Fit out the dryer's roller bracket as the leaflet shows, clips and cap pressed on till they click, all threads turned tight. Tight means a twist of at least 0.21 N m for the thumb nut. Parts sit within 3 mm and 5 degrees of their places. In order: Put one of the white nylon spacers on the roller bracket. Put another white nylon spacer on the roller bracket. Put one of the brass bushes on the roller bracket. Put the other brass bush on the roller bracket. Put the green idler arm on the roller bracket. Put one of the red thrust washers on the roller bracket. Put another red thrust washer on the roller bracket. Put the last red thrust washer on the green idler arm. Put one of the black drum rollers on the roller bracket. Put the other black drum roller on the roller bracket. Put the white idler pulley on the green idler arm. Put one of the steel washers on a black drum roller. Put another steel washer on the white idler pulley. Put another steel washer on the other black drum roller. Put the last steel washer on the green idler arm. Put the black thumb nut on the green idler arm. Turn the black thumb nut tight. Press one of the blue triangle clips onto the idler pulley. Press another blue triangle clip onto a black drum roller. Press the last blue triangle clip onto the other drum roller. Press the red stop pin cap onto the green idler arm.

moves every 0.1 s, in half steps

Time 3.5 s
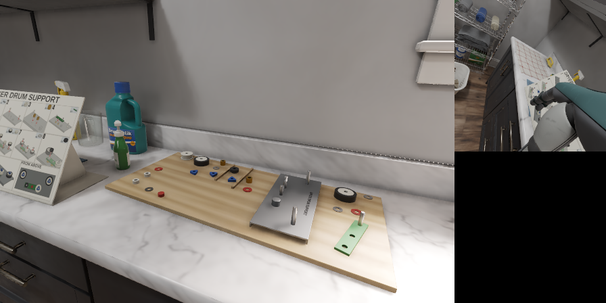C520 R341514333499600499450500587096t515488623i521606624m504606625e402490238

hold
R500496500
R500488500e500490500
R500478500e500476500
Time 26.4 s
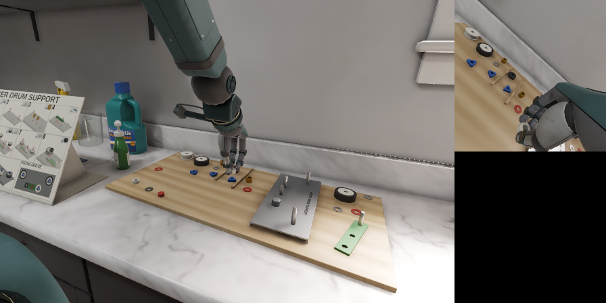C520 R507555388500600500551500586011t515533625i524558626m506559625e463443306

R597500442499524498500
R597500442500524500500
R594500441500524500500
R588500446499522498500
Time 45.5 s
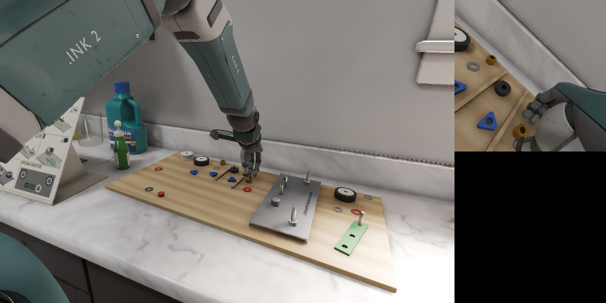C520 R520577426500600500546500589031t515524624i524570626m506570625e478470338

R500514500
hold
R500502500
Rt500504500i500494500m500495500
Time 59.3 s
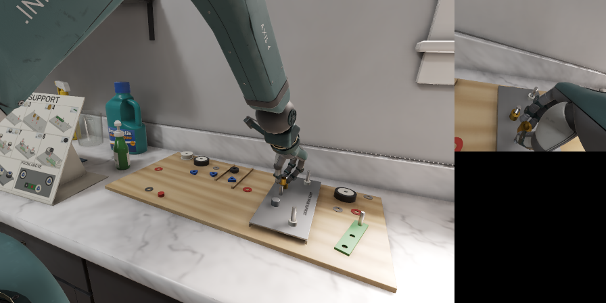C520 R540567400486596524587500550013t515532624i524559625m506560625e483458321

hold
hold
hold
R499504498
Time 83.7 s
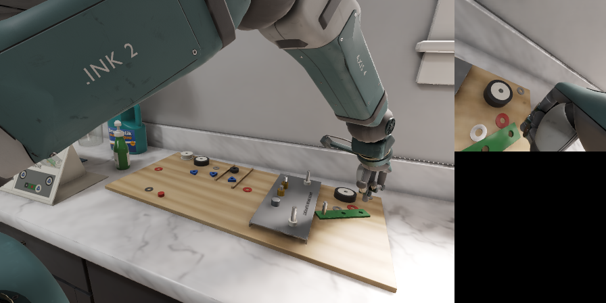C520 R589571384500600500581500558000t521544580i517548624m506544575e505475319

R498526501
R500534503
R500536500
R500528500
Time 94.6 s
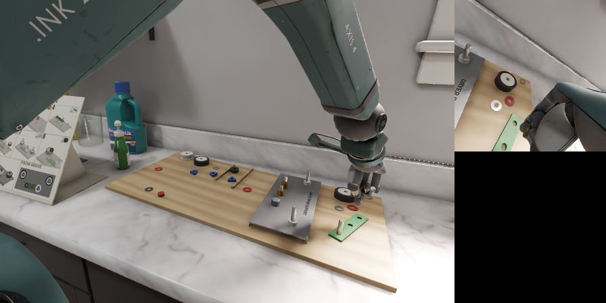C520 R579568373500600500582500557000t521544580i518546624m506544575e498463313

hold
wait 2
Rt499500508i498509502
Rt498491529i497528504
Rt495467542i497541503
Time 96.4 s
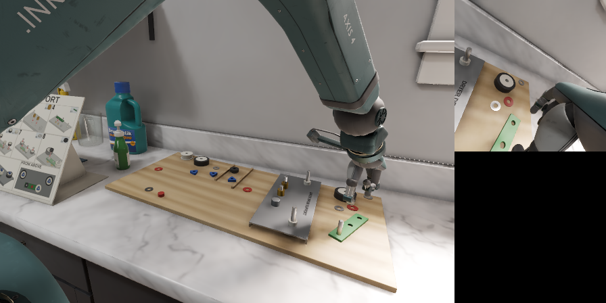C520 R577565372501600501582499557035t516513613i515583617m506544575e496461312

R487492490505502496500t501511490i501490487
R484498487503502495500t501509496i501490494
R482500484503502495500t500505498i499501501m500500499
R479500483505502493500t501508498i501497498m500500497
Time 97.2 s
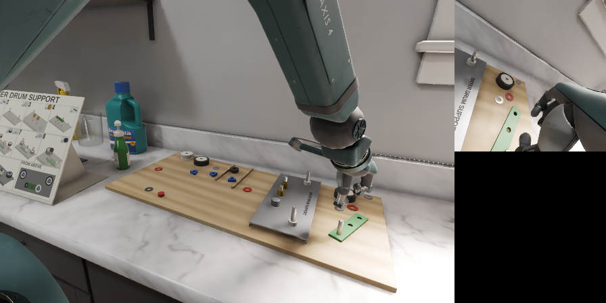C520 R569564366510599509583487554018t517523606i517571607m506544574e490454307

R480504485505502496500t500499500i500499500m500500501
R483506485505502496500t500503499i500496499m500500499
R486514488505502496500t500498501i500502501m500500501
R487520490
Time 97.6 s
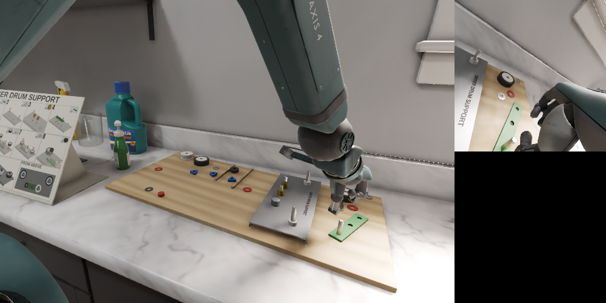C520 R565566363513598513584482552016t517525606i517569607m506543574e488453306

R492526493502500499500
R496528495
R499526498502500499500
R500520500
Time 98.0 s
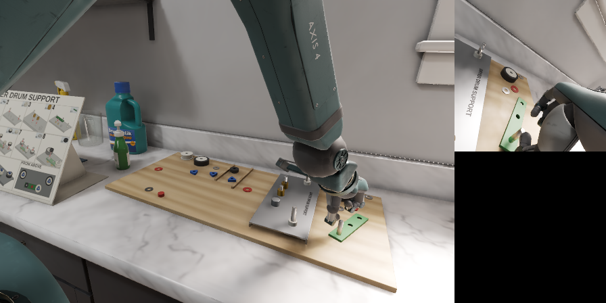C520 R565572362514598513584481552018t517524606i517570607m506543575e491455307

R500516500
R500508500
R500504500
hold
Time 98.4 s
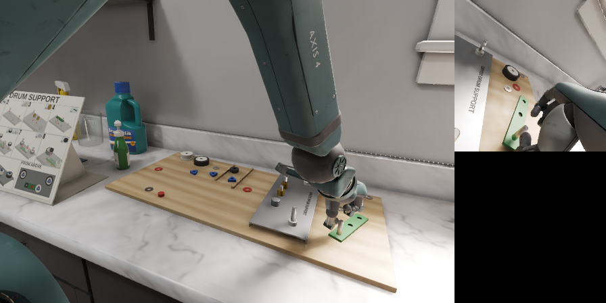C520 R565573362514598514583481552018t517524606i517570607m506543575e492456308

hold
hold
R499512498
R498524497
R498538497
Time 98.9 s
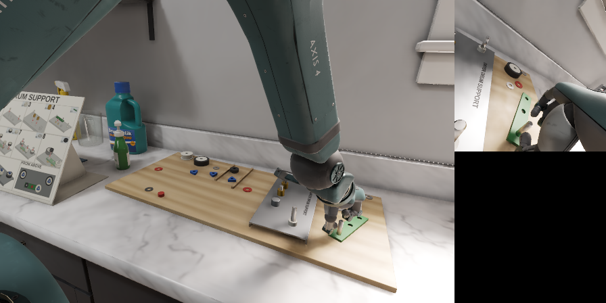C520 R564577362514598513584481552018t517524606i517570607m506543575e493458309

R500544500
R500538500
R500522500
R500508500
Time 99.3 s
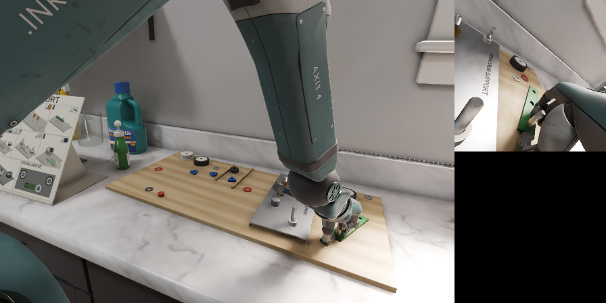C520 R564584362514598513584481552018t517524606i517570607m506543575e497462312

hold
Rt501505500i500495500
hold
Ri500495500
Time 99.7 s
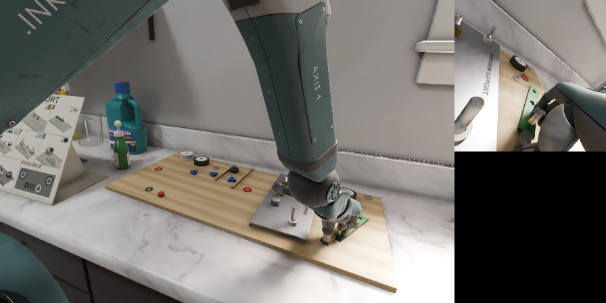C520 R564584362514598513584481552012t517527606i517566608m506543575e497462312

Ri500495500
Rt500502500i500495500
Rt500497500i501495500
Rt500499499i500499499
Rt500503499i500498499m500500498
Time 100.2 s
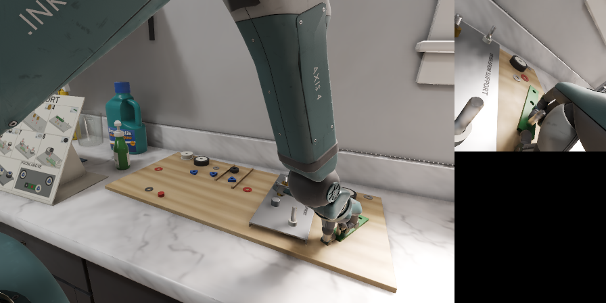C520 R564584362514598513584481552010t517527606i518562608m506543575e497462312

Rt500506498i500496498m500500497
Rt500506498i501495498m500500497
Rt500507498i501493497m500500497
Rm500500497
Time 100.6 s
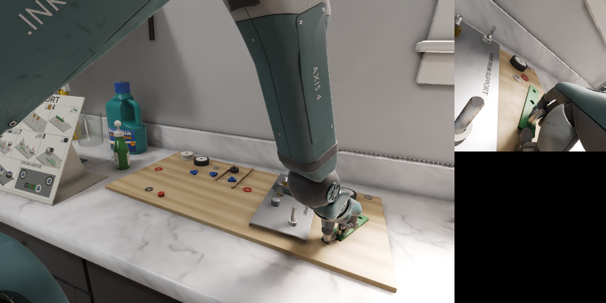C520 R564584362514598513584481552008t517530606i518562608m506544571e497462312

Rm500500497
Rm500500497
hold
Rt501505497m500500497
R502492499
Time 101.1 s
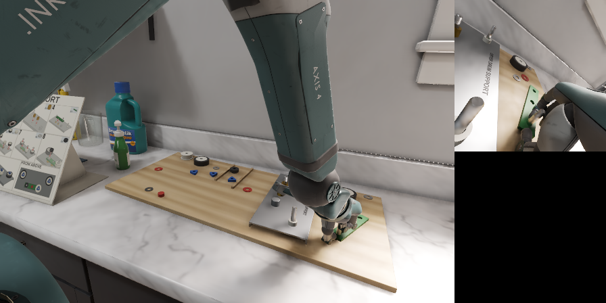C520 R564584362514598513584481552008t518530607i518562608m506544566e497462312

R500476500m500500497
R498452501
R494430505499498498500
R483416514498492497500m500501499
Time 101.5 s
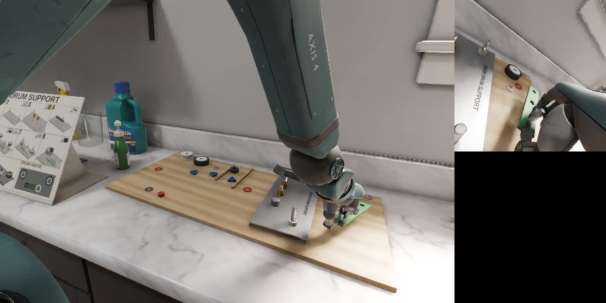C520 R564575362514598513583481552008t518530607i518562608m506544564e492456308

R471414525495488497500
R456432537493480495500
R444452549492476493500
R435474556491472492500
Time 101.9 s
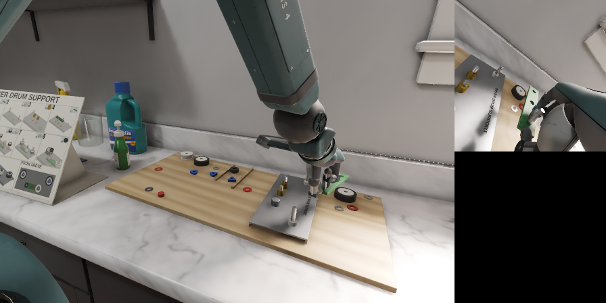C520 R554559371517598510573481566008t518530607i518562608m506545563e481449305

R430488560491470492500
R430496560491470492500
R436500555492472493500
R445504546495476494500
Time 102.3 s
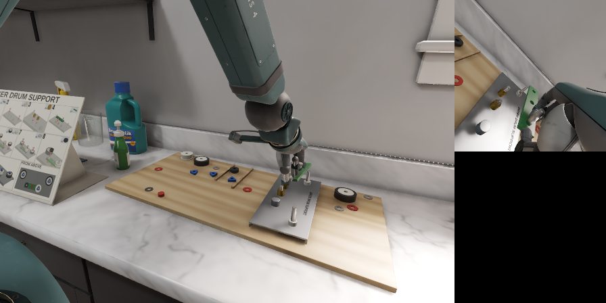C520 R540559382521598507556482581008t518530607i518562608m506545563e476448308

R456510537496482495500
R470526526498488497500
R481538518499492498500
R489536509
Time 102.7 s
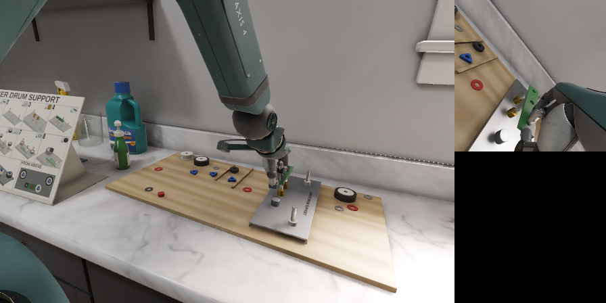C520 R535564387522597507548483586008t518530607i518562608m506545563e476450313

R495522504502498499500
R497510500
hold
hold
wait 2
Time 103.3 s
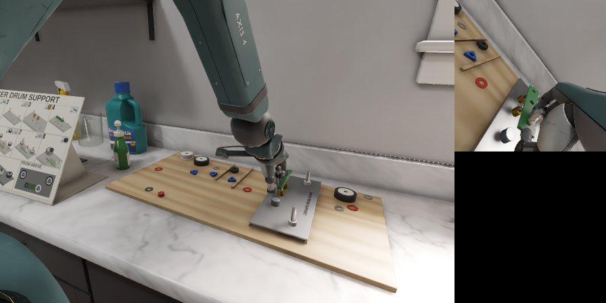C520 R534567387523597507548483586008t518530607i518562608m506545563e477451314

R500502500502500499500
R500506500503500498500
R499510498503500498500
R499510498503500498500
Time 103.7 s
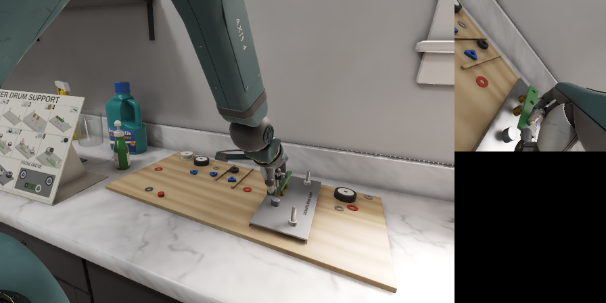C520 R534569387524597509547481586008t518530607i518562608m506545563e478452315

hold
hold
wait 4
R498498501
hold
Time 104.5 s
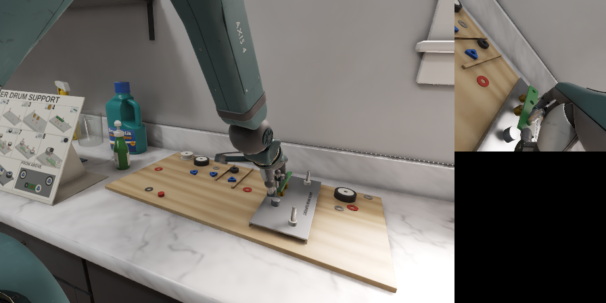C520 R534569387524597509547480586008t518530607i518562608m506545563e478452316

hold
hold
R499502498
R499506498
R500510500
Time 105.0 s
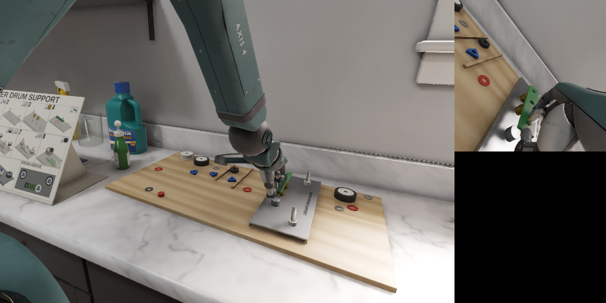C520 R534570387524597509547480586008t518530607i518562608m506545563e478453316

R500510500
hold
hold
hold
R497500500
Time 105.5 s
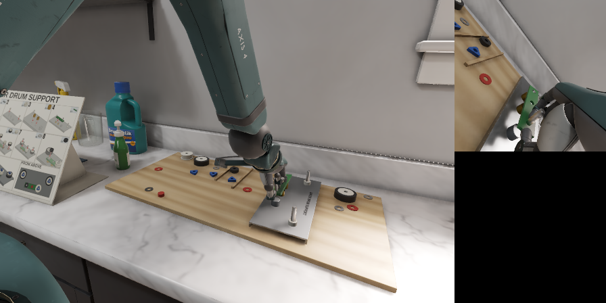C520 R534572387524597509547480586008t518530607i518562608m506545563e479453317

Rt499505498
R499504498
R499508498
hold
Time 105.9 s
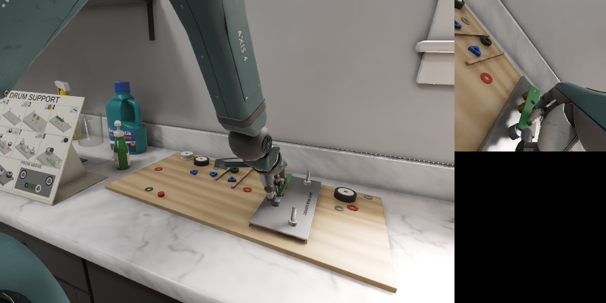C520 R534573387524597509547480586008t517530607i518562608m506545563e480454317

Ri502492496
hold
hold
R498496501494500505500
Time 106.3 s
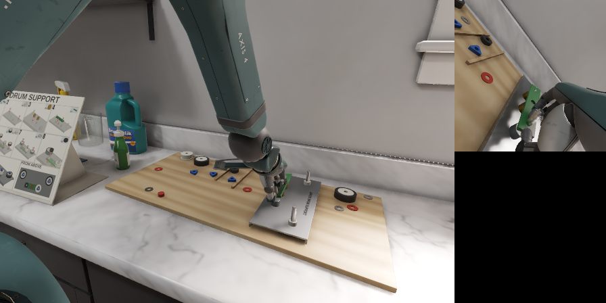C520 R534573387524597509547480586008t517530607i519562608m506545563e480454318

R501492504489500509500
R501492504492500506500
R501496504
hold
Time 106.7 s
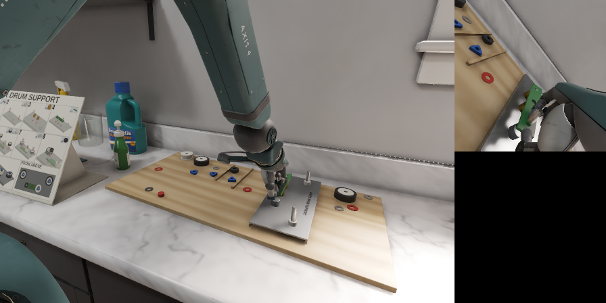C520 R534572388520598504548487587008t517530607i519561608m506545563e479454317

R498498501
hold
hold
R497500500
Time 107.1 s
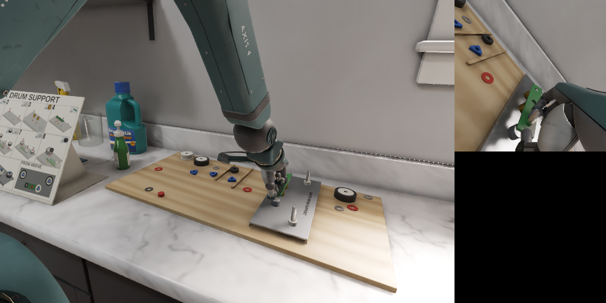C520 R534572388520598504548487587008t517530607i519561608m506545563e479454317

hold
R499498498
R500498500t501505497
hold
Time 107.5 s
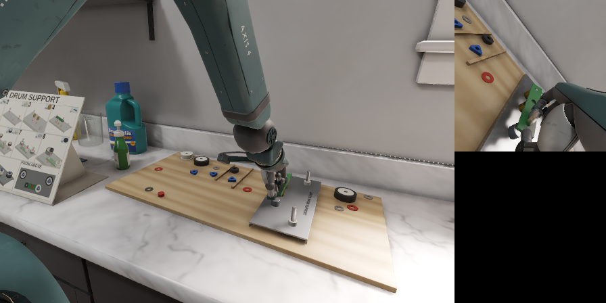C520 R534572387520598504548487587008t517530607i519561608m506545563e479454317

hold
R500498503
hold
R498500501
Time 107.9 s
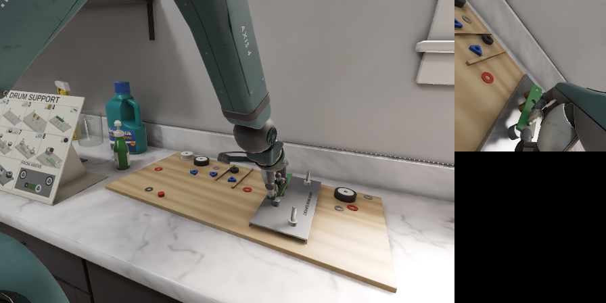C520 R534572388520598504548487587008t518530607i519561608m506545563e479454317

hold
hold
R498500501
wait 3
R500498500495498504500
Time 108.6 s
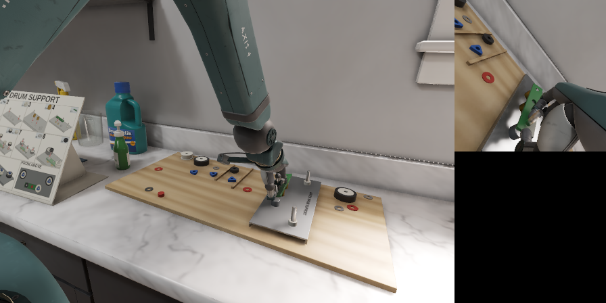C520 R534573388520598504548487587008t518530607i519561608m506545563e480454317

R500496500491498505500
R500496500
R500498500
R498498501
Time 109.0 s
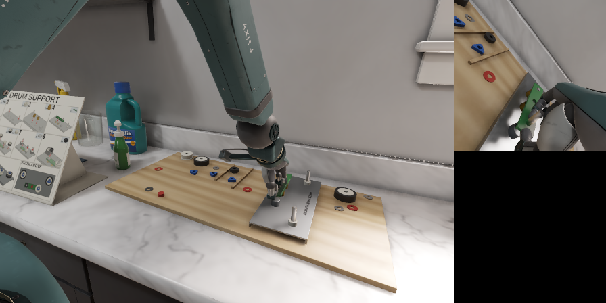C520 R534572387518598500548491588008t518530607i519561608m506545563e479454317

R497498502500498500500
R496498501
hold
R499498498500500500500
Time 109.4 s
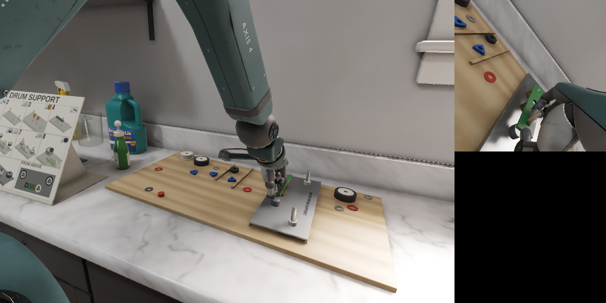C520 R534572388518598500547492588008t518530607i519561608m506545563e479454317

R500498497
R500500497
R502500499
Rt500506496i500494497
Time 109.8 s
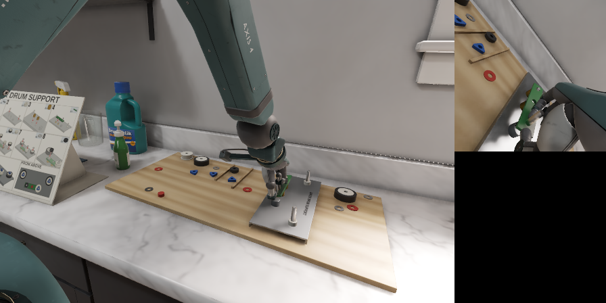C520 R534572387518598499547492588008t518530607i519561608m506545563e479454317

R501498502
R500498503
hold
R498498501
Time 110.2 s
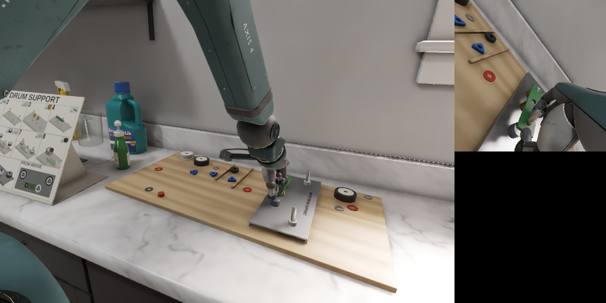C520 R534572387518598499547492588008t518530607i518562608m506545563e480454317

R497500500
hold
hold
R498500501
